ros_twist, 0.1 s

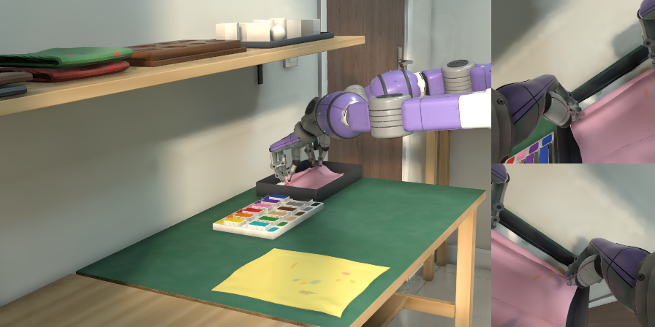R 764 -114 50, 8 0 -100, 100 2 8, 0, tips 13 37 125, 23 48 125, 6 53 127, -10 44 55. L 761 79 49, 9 0 -100, -100 -2 -9, 0, tips 16 -38 124, 24 -49 125, 6 -47 124, -11 -43 55. Base. Camera -202 1750 544, 53 -82 -23, -84 -54 -3

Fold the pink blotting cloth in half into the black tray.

right_twist: {linear: {x: -0.037, y: -0.005, z: 0.053}, angular: {x: 0.02, y: -0.09, z: 0.00}}
right_gripper: {position: 0.000}
right_thumb: {thumb_x: 0.000, thumb_y: 0.000, thumb_z: 0.000}
right_index: {index_x: 0.000, index_y: 0.000, index_z: 0.000}
right_middle: {middle_x: 0.000, middle_y: 0.000, middle_z: 0.000}
right_ring: {ring_x: 0.000, ring_y: 0.000, ring_z: 0.000}
left_twist: {linear: {x: -0.039, y: 0.002, z: 0.052}, angular: {x: 0.02, y: -0.09, z: 0.00}}
left_gripper: {position: 0.000}
left_thumb: {thumb_x: 0.000, thumb_y: 0.000, thumb_z: 0.000}
left_index: {index_x: 0.000, index_y: 0.000, index_z: 0.000}
left_middle: {middle_x: 0.000, middle_y: 0.000, middle_z: 0.000}
left_ring: {ring_x: 0.000, ring_y: 0.000, ring_z: 0.000}
cmd_vel: {linear: {x: 0.000, y: 0.000}, angular: {z: 0.00}}
